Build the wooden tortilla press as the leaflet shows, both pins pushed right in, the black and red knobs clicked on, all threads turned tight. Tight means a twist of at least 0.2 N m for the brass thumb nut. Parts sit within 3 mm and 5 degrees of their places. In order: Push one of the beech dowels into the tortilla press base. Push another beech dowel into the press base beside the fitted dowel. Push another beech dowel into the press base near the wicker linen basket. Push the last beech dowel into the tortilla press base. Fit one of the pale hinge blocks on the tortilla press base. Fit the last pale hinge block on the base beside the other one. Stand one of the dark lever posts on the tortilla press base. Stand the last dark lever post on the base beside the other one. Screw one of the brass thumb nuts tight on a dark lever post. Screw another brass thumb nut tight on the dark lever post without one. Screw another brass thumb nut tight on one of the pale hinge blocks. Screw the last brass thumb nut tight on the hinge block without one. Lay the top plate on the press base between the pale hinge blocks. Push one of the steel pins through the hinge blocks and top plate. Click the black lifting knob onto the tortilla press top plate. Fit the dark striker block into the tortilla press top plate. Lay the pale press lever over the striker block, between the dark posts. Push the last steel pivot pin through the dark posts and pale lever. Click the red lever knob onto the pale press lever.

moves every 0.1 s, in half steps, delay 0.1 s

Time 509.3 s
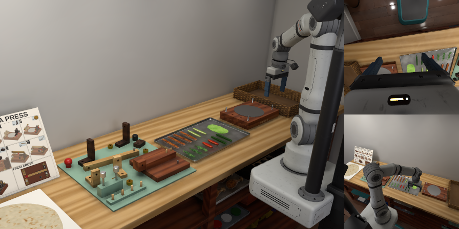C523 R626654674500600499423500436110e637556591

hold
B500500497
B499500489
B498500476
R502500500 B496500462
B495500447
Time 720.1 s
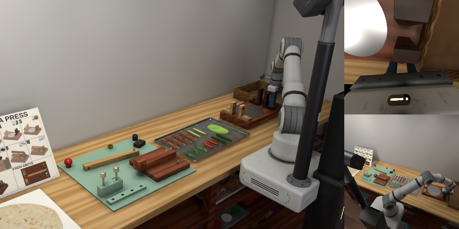C523 R654707770500600500559499581023e643602690

R502500500500538502500
R502498500500544500500
R500498502500528500500
hold
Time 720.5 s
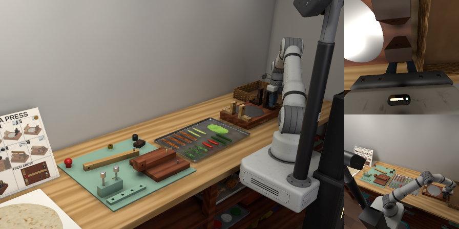C523 R654707770500600500574500567024e643603690

hold
R500500502502502500510
hold
hold
hold
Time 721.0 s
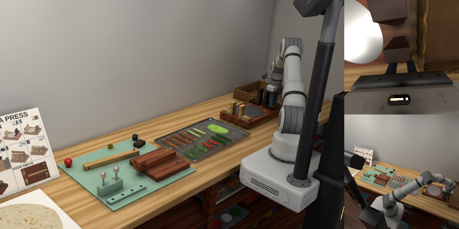C523 R654707770500600500575500566027e643603690

hold
hold
R500484498
R496468496500498500512
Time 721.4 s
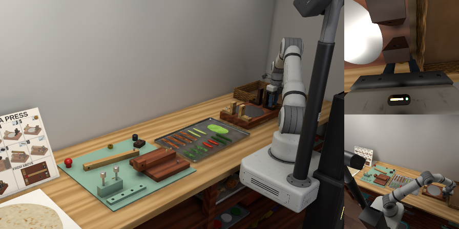C523 R654707770500600501576500565034e643602690

R479454485500486500500
R460452470500472500500
R435456449500454498500
R414466434498438498500
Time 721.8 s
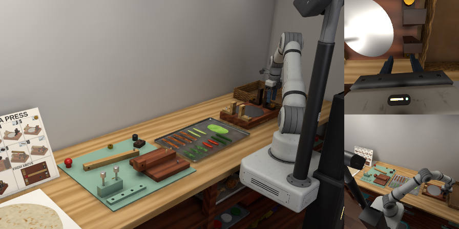C523 R648698766500600501565499576046e640595685

R406472429498432500500
R404476429498430500500
R404476427498430500500
R404474427500430500500
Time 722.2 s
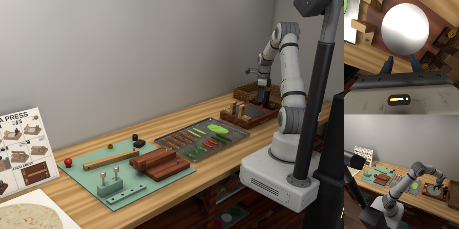C523 R628692750500600500519500598046e631583674

R404474427500430500500
R404474429498432500500
R404474429498432500500
R404474429498430500500
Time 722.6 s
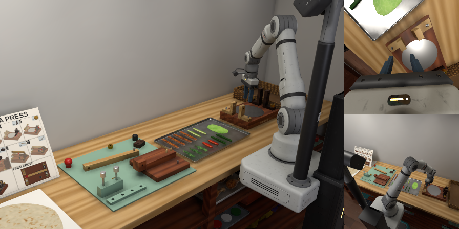C523 R607686734501600501468500595046e621573662

R404476427498430500500
R404478427498430500500
R402482427498430500500
R402486427498430502500
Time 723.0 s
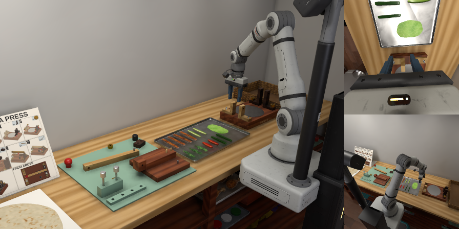C523 R586681718501600500424500565046e614567650

R402490427498430502500
R402494427500430500500
R400494427500430500500
R400494427498428500500
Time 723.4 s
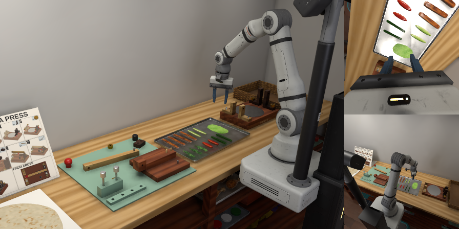C523 R565679702501600501402501517046e608565641

R400496427498428500500
R400496427498430502500
R400494427498430502500
R402494427498430500500
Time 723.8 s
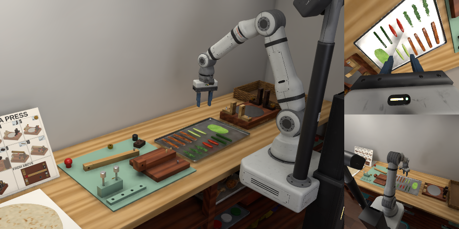C523 R544678686500600500407501464046e600565635

R400496427498430500500
R402496427498430500500
R414496434500438502500
R429496446500448502500
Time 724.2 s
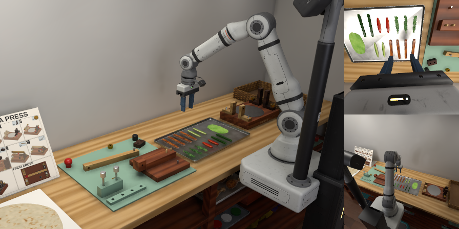C523 R523677670501600500438501422046e591568631

R454496466498468502500
R477498485498486500500
R494500496500496500500
hold
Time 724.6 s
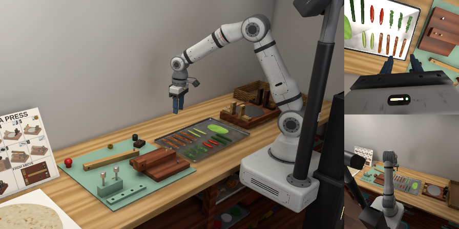C523 R514677664501600500455500411046e585569629

hold
hold
hold
hold
B498500497
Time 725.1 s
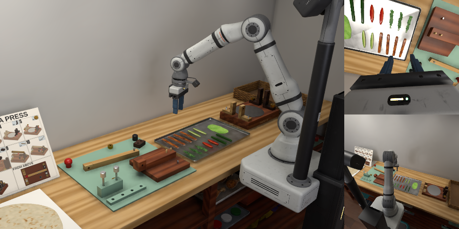C523 R514677664501600500455500411046e585570629

B493500487
B485500472
R504498500 B477501455
B470500440
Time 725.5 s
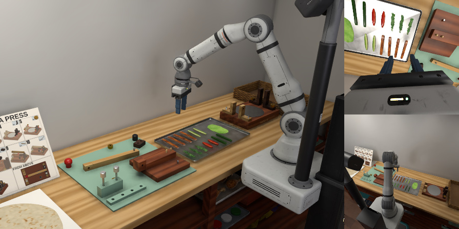C523 R519677664501600500452500412046e588570627

R502500502 B464501424
B460501409
R502500500 B457501399
R502500502 B455501390
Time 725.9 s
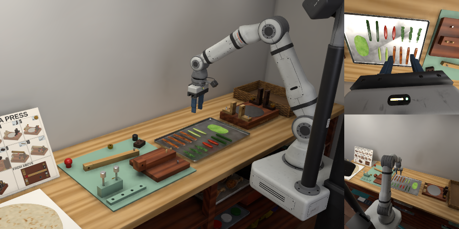C523 R540677669501600500440500420046e601569622

B456501385
B459501383
B463501386
B468502392
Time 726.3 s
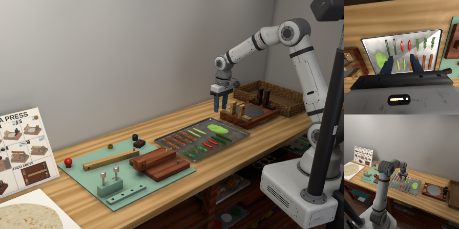C523 R568677672500600500426500433046e618569614

B474502403
B481502421
R498502500 B488502441
R496500498
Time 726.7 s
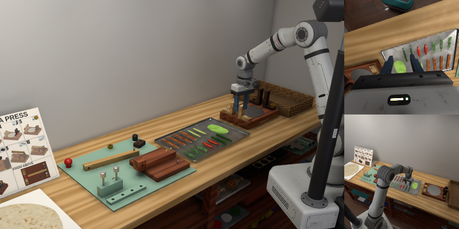C523 R591677676500600500415500447046e632569609

R496500500
hold
R496500498
hold
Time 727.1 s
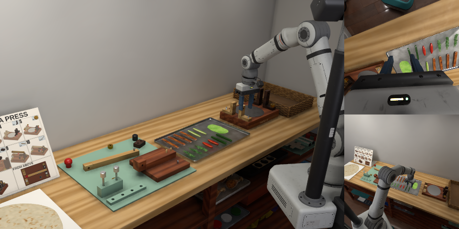C523 R596677679500600500413500450046e635569610

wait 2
B500500500
B500500502
B500500508
B500500517
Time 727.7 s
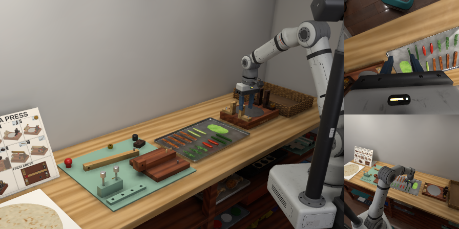C523 R596677679500600500413500451046e635570610

B500500528
R498500498 B500500539
B500501549
R498500498 B501501558
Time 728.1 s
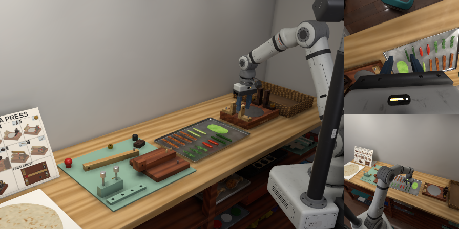C523 R591677676500600500415500447046e633570609

B501502566
B502503575
R498500500 B501504583
B502505589
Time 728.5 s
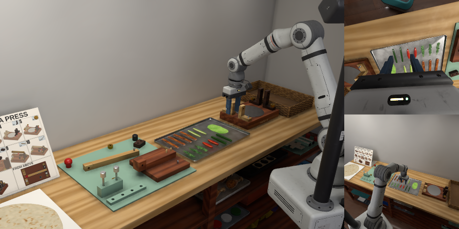C523 R576677665500600500423500436046e627570604

B502506594
R500500498 B502508597
B501510600
B501512602
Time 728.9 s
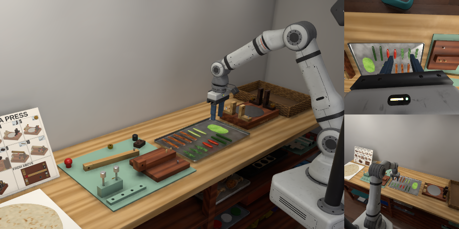C523 R555677645501600500438500422046e618570597

B502515601
B501517601
B500517601
R502498500 B500521598
